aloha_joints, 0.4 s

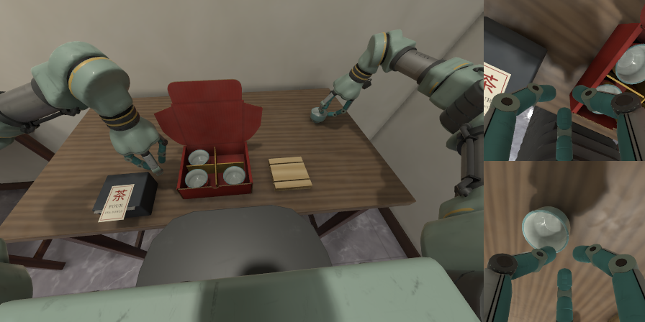R joints 96 48 -97 60 -104 91 -1, 634 -395 85, 19 19 -96, -95 27 -14, 23, tips 0 -20 146, 17 10 147, -17 10 147. L joints 89 47 -72 128 -128 130 4, 384 203 125, 0 0 -100, 87 -49 1, 23, tips 0 19 146, 17 -10 146, -17 -10 146. Torso joints 264. Base. Camera 100 -6 492, 60 -5 -80, -9 -100 0
[1.545, 0.825, -1.257, 2.228, -2.233, 2.275, 0.078, 0.16, 0.000, 0.019, 0.146, 0.017, -0.010, 0.146, -0.017, -0.010, 0.146, 1.674, 0.837, -1.688, 1.048, -1.812, 1.592, -0.023, 0.17, 0.000, -0.020, 0.146, 0.017, 0.010, 0.147, -0.017, 0.010, 0.147, 0.264, 0.000, 0.000, 0.000]

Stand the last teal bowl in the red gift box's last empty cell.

[1.547, 0.821, -1.260, 2.227, -2.235, 2.277, 0.080, 0.16, 0.000, 0.019, 0.146, 0.017, -0.010, 0.146, -0.017, -0.010, 0.146, 1.637, 0.840, -1.679, 1.053, -1.809, 1.555, -0.010, 0.17, 0.000, -0.020, 0.147, 0.017, 0.010, 0.147, -0.017, 0.010, 0.147, 0.264, 0.000, 0.000, 0.000]
